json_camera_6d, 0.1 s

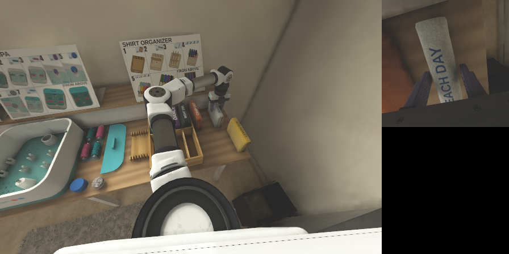R 157 -112 786, -1 62 78, 98 -17 14, 50. Base. Camera 643, 0 -62 -78
{"arm": {"position": [0.157, -0.112, 0.786], "rotation": [-0.220, -0.766, 0.604, 0.975, -0.167, 0.144], "gripper": 0.050}, "base": [0.000, 0.000, 0.000]}

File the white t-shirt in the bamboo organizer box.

{"arm": {"position": [0.157, -0.113, 0.786], "rotation": [-0.220, -0.765, 0.606, 0.975, -0.172, 0.137], "gripper": 0.026}, "base": [0.000, 0.000, 0.000]}
